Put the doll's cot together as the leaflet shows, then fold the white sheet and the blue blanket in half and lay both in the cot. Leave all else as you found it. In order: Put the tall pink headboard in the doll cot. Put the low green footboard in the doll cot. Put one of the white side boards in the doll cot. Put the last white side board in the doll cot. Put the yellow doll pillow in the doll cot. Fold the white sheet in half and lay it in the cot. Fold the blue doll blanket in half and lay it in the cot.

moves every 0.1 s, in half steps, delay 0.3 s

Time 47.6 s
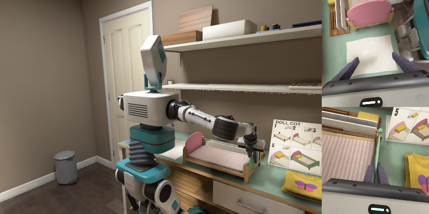C510 R629636516532587539577500436022e560559434 L509613617531591471433500426128e417560661

R500482500
R500448500
R500418500
R500404500e490504495
R497424510500494500500e504508502
R494462526500486500500
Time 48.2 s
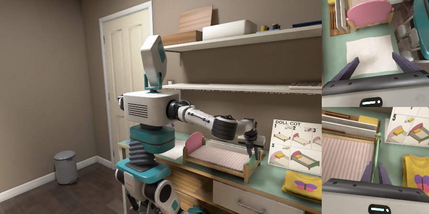C510 R629628516532587539577500436023e558559434 L509613617531591471433500426128e417560661

R493490542500478500500
R490496553500470500500
R487498561500464500500
R487498563500462500500
R485502561500464500500
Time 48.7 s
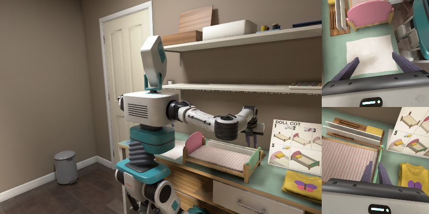C510 R627614524525587543586500450023e563559436 L509613617531591471433500426128e417561661

R485504561500464500500
R485504561500464500500
R485504561500464500500
R486504559502464500500
R487504559502464500500
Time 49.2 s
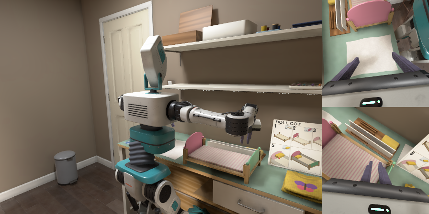C510 R623615541509587549599500483023e577557445 L509613617531591472433500426128e417561661

R487506559500464500500
R485506561500464500500
R486504559500464500500
R486504557500464500500e538490561
R488506557502464498500e537486563 Le502496500
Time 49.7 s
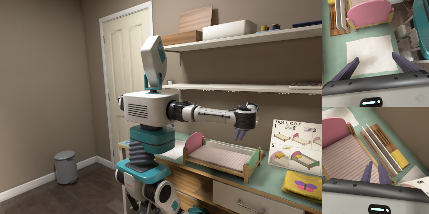C510 R620616556492587549599500515023e587556456 L509613617531591472433500426128e417561661

R488508557500464498500
R492514554500466500500
R496528550500466500500
R503542542500464500500
R509554537500466500500
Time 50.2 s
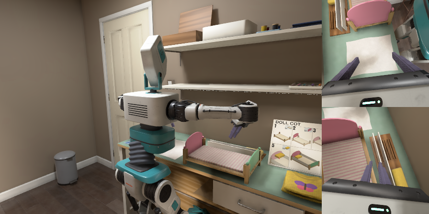C510 R616619574474587543586500551023e600554478 L509613617531591472433500426128e417560661

R514556529500472500500
R512546521502478498500
R509530511502486498500
hold
R500502500
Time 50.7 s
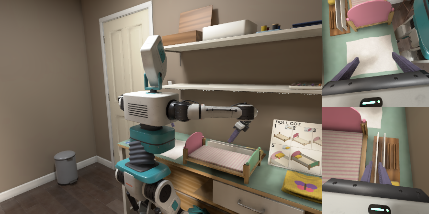C510 R618631583463586534569501573023e604558495 L509613617531591472433500426128e417560661

R500500500
hold
R502512500
R500534500
R498548500
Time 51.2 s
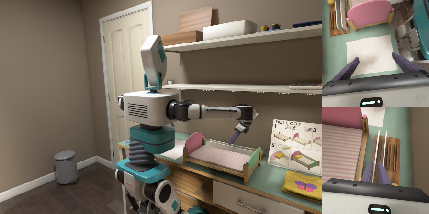C510 R619634584462586533566500575023e605560499 L509613617531591471433500426128e417560661

R500546500
R500532500
hold
hold
R500500500498500498478
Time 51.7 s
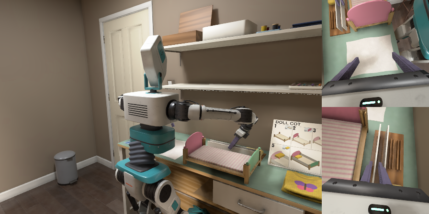C510 R618644584462586533566500575023e604564501 L509613617531591471433500426128e417560661

hold
R500498500500500500500
hold
hold
hold
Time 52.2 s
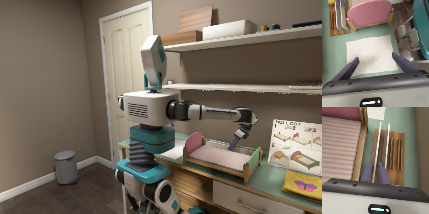C510 R618644584463587533566500575011e604564501 L509613617531591471433500426128e417560661

hold
hold
R500472500
R500444500
R500424498
R498416496e501462488 Le502500500
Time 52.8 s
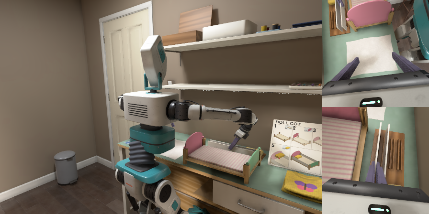C510 R618642584463587533566500575005e604563500 L509613617531591471433500426128e417560661

R496408494
R491408487500498500500
R476428466500496500500
R462456447500496502500
R462482447500496502500
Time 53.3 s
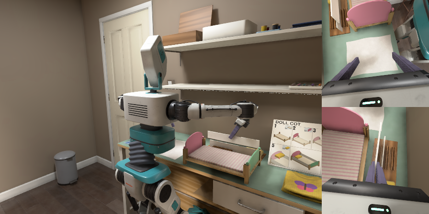C510 R618621582463587533566500575005e605555497 L509613617531591471433500426128e417560661

R471498460
R484504479
hold
hold
hold
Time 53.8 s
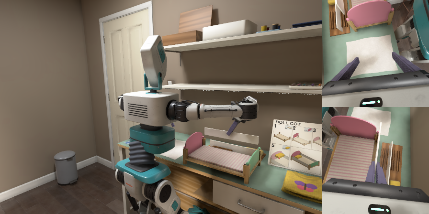C510 R610613571462587532564500577005e602553483 L509613617531591471433500426128e417560661

hold
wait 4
R502510498496500496500
R504522496494500494500
R502524496494500494500
R500520500496500494500
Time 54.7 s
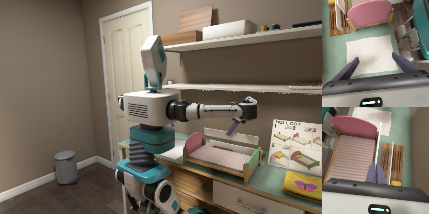C510 R610613571462587531564500577005e601553482 L509613617531591471433500426128e417560661

R498516502
R496512504
R496510504
R496510504502500502500
R498512502504500504500
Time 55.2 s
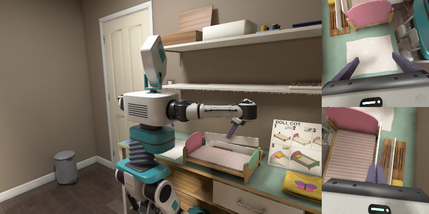C510 R609619570467590528564500577005e602554483 L509613617531591471433500426128e417560661

R502514498504500504500
R502516498504500504500
R502522498504500504500
R502532498e502506502
R502540498502500502500e502504504
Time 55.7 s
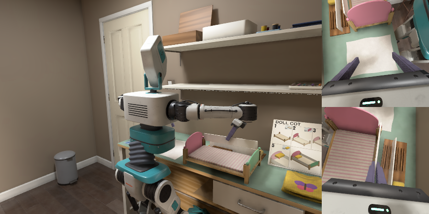C510 R609623571464588530564500577005e602555483 L509613617531591471433500426128e417560661

R502540500
R500538500
R500528500
R500520500
hold
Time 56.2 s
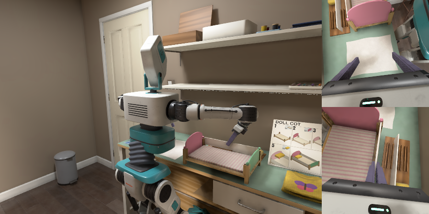C510 R609633571462587532563500577005e602558484 L509613617531591471433500426128e417560661

hold
R500502500500500500517
hold
hold
hold
R500496500
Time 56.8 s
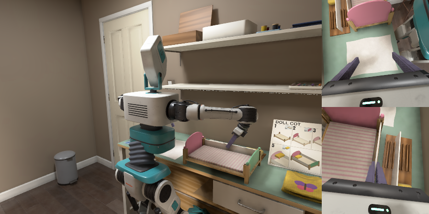C510 R609635571462587532564500577005e602558484 L509613617531591472433500426128e417560661

R500476500
R500454500
R500442500
R502442502
R517460515
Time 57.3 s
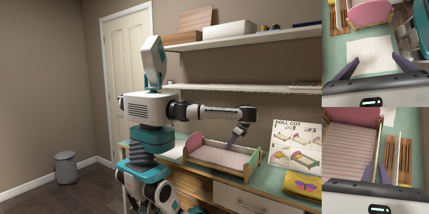C510 R610634571462587532564500577022e602558484 L509613617531591471433500426128e417560661

R534484533500502502500
R547504548500504502500
R554520554
R552536552500502498500
R543550543500502498500e506516575
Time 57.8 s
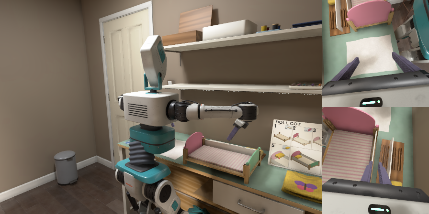C510 R613622574462587532564500577022e603555487 L509613617531591472433500426128e417560661

R532546532
R522532522500502498500
R511516509
R504506502
hold
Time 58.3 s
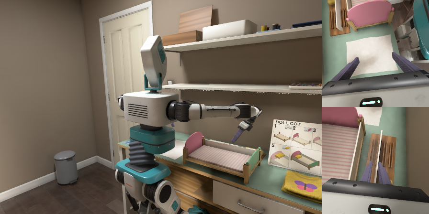C510 R626631587462587532565500576022e605559507 L509613617531591472433500426128e417561661

hold
R500524500
R500546500
R500550500
R502540500
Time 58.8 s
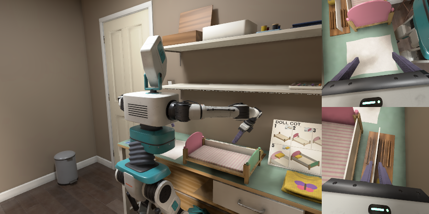C510 R627634588463587533566500575022e605561510 L509613617531591471433500426128e417560661

R500522500
R500506500
hold
R500500500500502500478
hold
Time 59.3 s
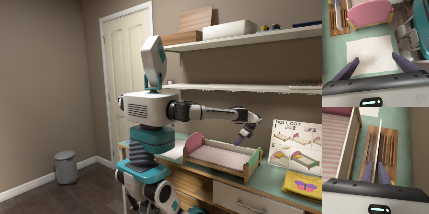C510 R627644588463587533566500575022e604566512 L509613617531591471433500426128e417560661

hold
hold
hold
hold
hold
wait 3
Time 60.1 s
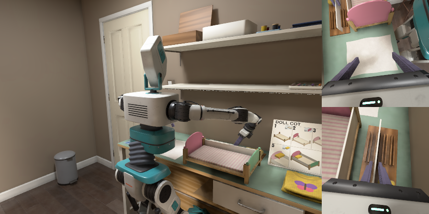C510 R627644588463587533566500575017e604566512 L509613617531591471433500426128e417560661

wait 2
R500472500
R500442500
R500420498
R498412496
R495404492500498502500
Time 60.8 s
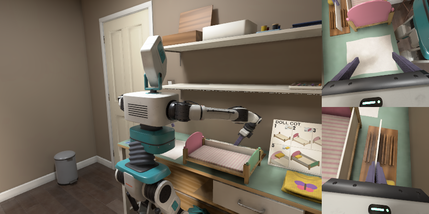C510 R627642588463587533566500575005e604565511 L509613617531591471433500426128e417560661

R487404483
R473420462500496500500e498462446
R456442441500496500500e494470421
R443470426
R436492419500498502500
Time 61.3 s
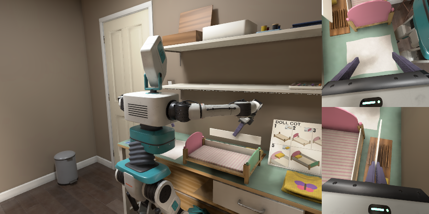C510 R625615585463587533566500575005e605552501 L509613617531591471433500426128e417560661

R432500419
R430502418
R430502416
R430502416
R432504417
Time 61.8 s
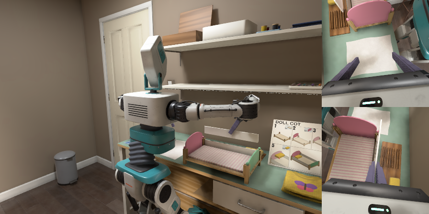C510 R611609566463587532565499576005e600552478 L509613617531591471433500426128e417561661

R432504417
R430502416
R430504418
R434508421e417522434
R437512425e416522444
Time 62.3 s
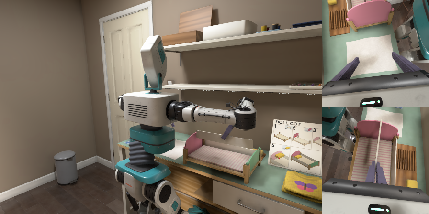C510 R592610543463587532565499576005e585556453 L509613617531591471433500426128e417561661

R450514440e429516459
R465512457e450508476
R482506479e473506488
R494502494
hold
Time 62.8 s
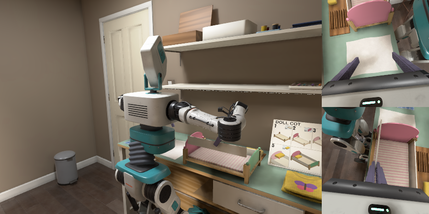C510 R575612523463587532565499576005e563561436 L508613617531591471433500426128e417561661

hold
hold
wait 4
R504510496498498498500
R506520494494498494500
R504522498494500494500
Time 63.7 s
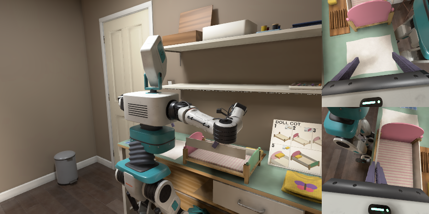C510 R572613520462587532564500577005e560562435 L509613617531591471433500426128e417560661

R500520500496500494500
R496516502496500496500
R496512504
R496510504502500502500
R496510502504500504500
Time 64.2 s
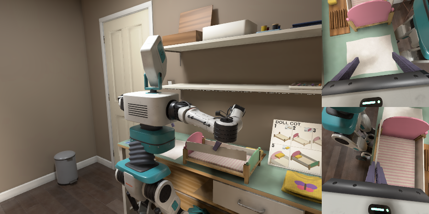C510 R573618520466590528564500577005e560561435 L509613617531591471433500426128e417560661

R498512500504500504500
R500514500504500504500
R502518500504500504500
R502522498
R502532498502500502500
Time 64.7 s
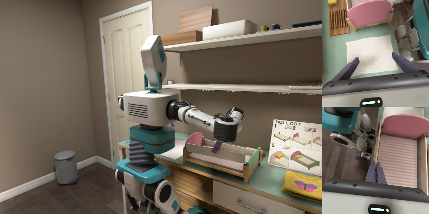C510 R572621520464589529564500577005e560561435 L509613617531591471433500426128e417560661

R502540498502500502500e504502502
R502540498e504502502
R500536500e504502502
R500528500
R500520500
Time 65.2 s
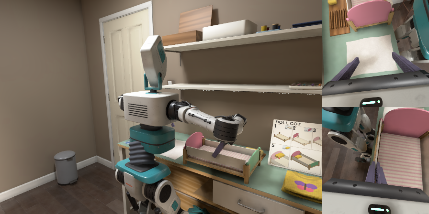C510 R572630520461587531564500577005e561561435 L509613617531591471433500426128e417560661

hold
hold
R500502500500500500517
hold
hold
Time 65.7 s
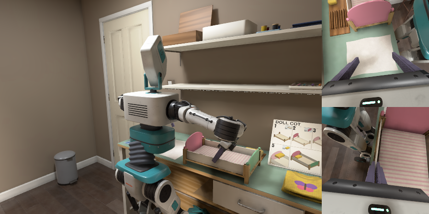C510 R572636520461587532564500577005e561561435 L509613617531591471433500426128e417560661

hold
R500496500
R500476498
R500456500
R500442502
R504440504500500500505
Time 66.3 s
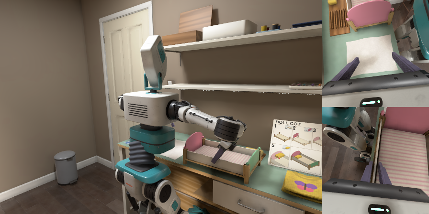C510 R572636520461587532564500577022e561561435 L509613617531591471433500426128e417560661

R523460518496500496500e527506514
R546480534493500491515
R568490549489500487500
R580492558487500485512
R586494563485500483500
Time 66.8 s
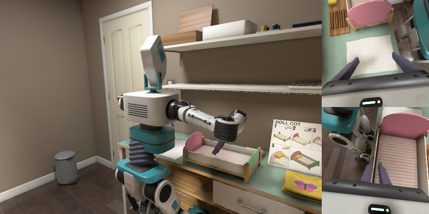C510 R575622522463588531564500577022e562561436 L508612617531591472433500426128e417560661

R587496565485500481510
R587498565485500481500
R587498565487502481510
R588500563487502481500
R590500563485500481509e545478594
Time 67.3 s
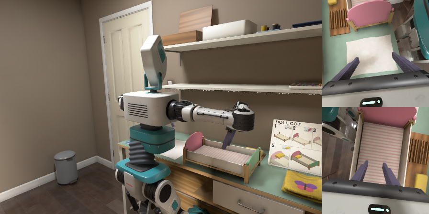C510 R596620537476595519563501577056e586556454 L509613617531591472433500426128e417560661

R590504563485500481500
R590508561487500481507
R588520557487500483500
R588530557489500483506
R586540555489500483500
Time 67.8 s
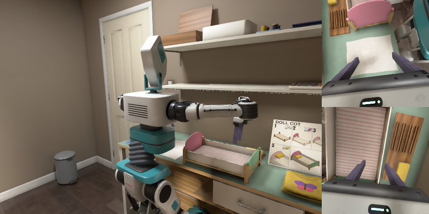C510 R623620557494600504564501577082e603550487 L509613617531591472433500426128e417560661

R584546551491500485505
R583550546491500487500
R577552542493500487500
R562544533495500490500
R545532521497500492500
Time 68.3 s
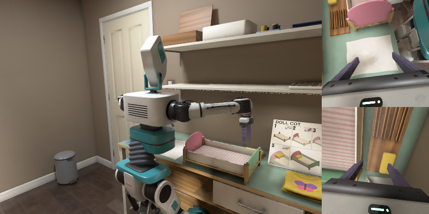C510 R646630573506600493564501577093e604554516 L509613617531591472433500426128e417560661

R525516510498500494500
R510506501498500496503
hold
hold
hold
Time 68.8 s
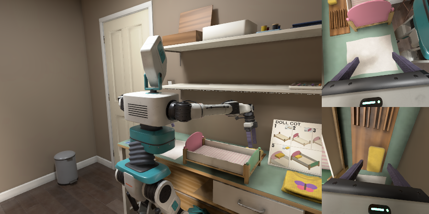C510 R658638580512599489565501576093e600560532 L509613617531591472433500426128e417560661

hold
hold
R500526498
R500554498
R500560498
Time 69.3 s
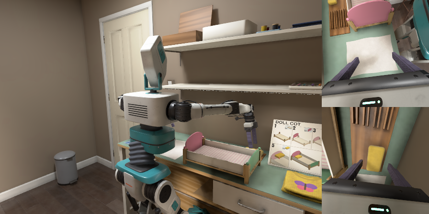C510 R658638580513598489565500576096e600560532 L509613617531591471433500426128e417560661

R500548498
R500526498
R500508500
hold
R500500500500500500467
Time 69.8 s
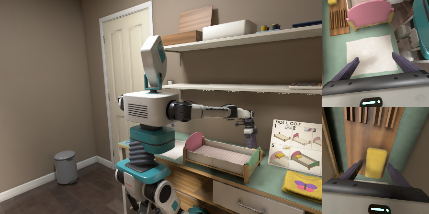C510 R658651579513598488565501576096e599566534 L509613617531591471433500426128e417560661

hold
hold
hold
hold
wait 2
R500500500500500500493
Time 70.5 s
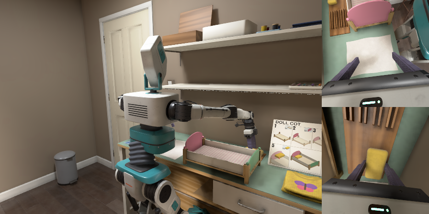C510 R658651579513598488565500576070e598567534 L509613617531591471433500426128e417560661

R500500500500500500504
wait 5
R500474500
R494446500
R480428498500504500500
R464422495500510500500
R448422492500516500500
R434428491500520502500e510448453
R425446488500526502500e507462458
